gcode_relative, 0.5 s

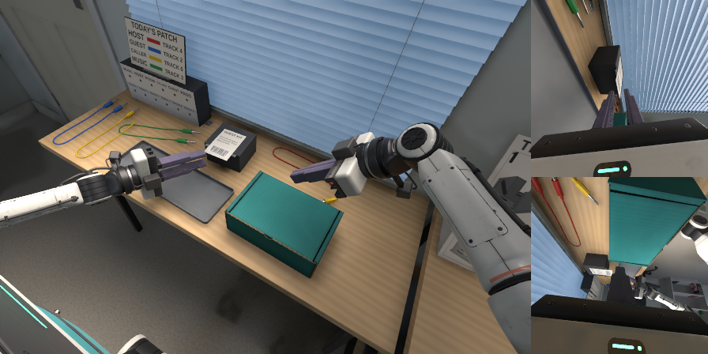R 564 -65 178, 2 71 -71, -100 3 0, 0. L 556 214 85, 88 -45 -14, 17 1 99, 22. Base. Camera 180 -182 634, 58 29 -76, 50 -86 4

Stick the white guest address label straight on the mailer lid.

T1 G91 G1 X0.0 Y0.0 Z0.0 A0.0 B0.0 C0.0 S0.1
T2 G91 G1 X20.3 Y-9.0 Z-3.4 A0.0 B0.0 C0.0 S18.0
